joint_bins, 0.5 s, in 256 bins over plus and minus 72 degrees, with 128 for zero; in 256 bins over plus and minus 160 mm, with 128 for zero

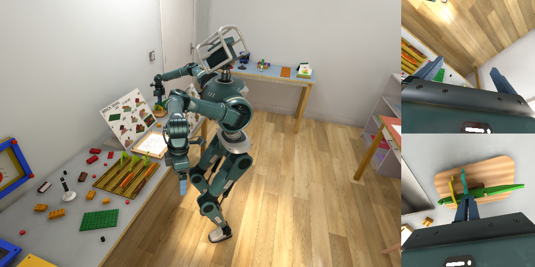R joints 91 91 -112 70 -83 70 17, 322 -663 88, 0 -1 -100, -62 -78 1, 5. L joints 113 1 85 79 68 98 97, 390 546 363, 0 0 -100, 0 100 0, 110. Torso joints 395. Base. Camera 491 1118 932, -24 -80 -55, -96 27 3

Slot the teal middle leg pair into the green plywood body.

126 126 127 127 128 127 129 0 128 128 128 128 128 128 128 255 128 128 128 128
